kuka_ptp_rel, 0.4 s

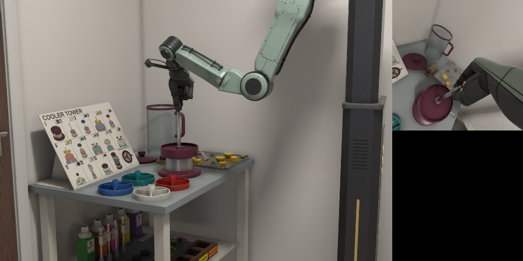R joints 0 18 101 -40 -111 71, 583 -119 268, 1 0 -100, 3 -100 0, 1, tips 18 42 148, 22 69 150, 8 54 76, -13 52 68. Torso joints 832. Camera -238 1842 548, 35 -92 -17, -93 -36 -1

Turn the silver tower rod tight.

PTP_REL {A1 -0.26, A2 -0.16, A3 -0.11, A4 -0.47, A5 0.46, A6 -0.59}
GRIP(0.6)
SET_thumb({thumb_x -2.3, thumb_y -9.1, thumb_z 2.1})
SET_index({index_x -2.0, index_y 8.8, index_z 2.9})
